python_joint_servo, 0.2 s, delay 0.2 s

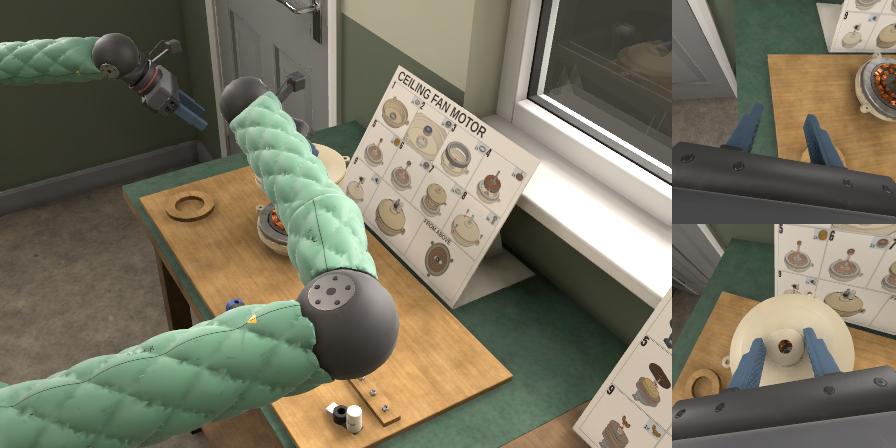R joints 107 24 -92 105 -109 66 59, 799 135 213, 58 33 -74, 50 -86 1, 47. L joints 103 82 -90 123 -101 59 28, 720 438 158, 66 -21 -72, -30 -96 0, 50. Torso joints 457. Base. Camera 259 -941 936, 40 70 -60, 87 -50 0
right.servo_j([1.874, 0.417, -1.607, 1.839, -1.906, 1.143, 1.027])
right.gripper.move(0.047)
left.servo_j([1.789, 1.431, -1.576, 2.141, -1.771, 1.032, 0.488])
left.gripper.move(0.050)
torso.move(0.457)
base.move(0.000, 0.000, 0.000)

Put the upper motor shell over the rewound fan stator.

right.servo_j([1.841, 0.411, -1.634, 1.855, -1.964, 1.119, 1.064])
right.gripper.move(0.037)
left.servo_j([1.790, 1.431, -1.575, 2.142, -1.770, 1.033, 0.488])
